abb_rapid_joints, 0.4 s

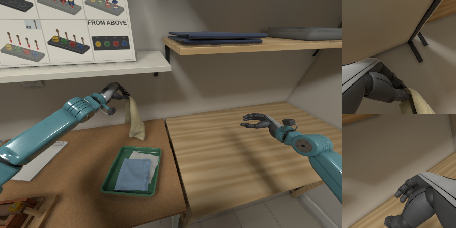R joints -14 46 31 114 59 -36 68, 496 -461 221, 68 60 -43, 66 -75 0, 45, tips 15 17 124, 21 77 125, 4 76 125. L joints 72 34 -60 86 26 -24 54, 709 97 310, 57 -47 -67, -70 15 -70, 0, tips 15 -40 126, 21 -51 126, 4 -48 124. Torso joints 284. Base. Head -12 38. Camera 161 -18 592, 77 -16 -62, -21 -98 0
T_ROB_R: MoveAbsJ [-14.2,46.2,31.2,113.6,59.1,-36.1,68.1], vmax, fine, tool0;
T_ROB_R: g_MoveTo 44.6;
T_ROB_R: Set_thumb [15.0,16.9,124.4];
T_ROB_R: Set_index [21.2,76.5,125.1];
T_ROB_R: Set_middle [3.6,76.5,125.5];
T_ROB_L: MoveAbsJ [72.1,34.1,-60.4,85.9,26.3,-24.0,54.3], vmax, fine, tool0;
T_ROB_L: g_MoveTo 0.0;
T_ROB_L: Set_thumb [15.4,-39.9,125.9];
T_ROB_L: Set_index [21.2,-51.3,126.0];
T_ROB_L: Set_middle [3.7,-48.0,124.4];
Set_torso [284.5];
Set_base [0.0,0.0,0.0];
Set_head [-12.0,38.1];

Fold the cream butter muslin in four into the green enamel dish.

T_ROB_R: g_MoveTo 44.7;
T_ROB_R: Set_thumb [15.2,17.0,124.5];
T_ROB_L: Set_thumb [19.4,-75.5,109.4];
T_ROB_L: Set_index [18.7,-28.2,114.9];
T_ROB_L: Set_middle [4.8,-39.6,119.3];
Set_base [0.0,0.2,0.0];
Set_head [-12.1,38.1];
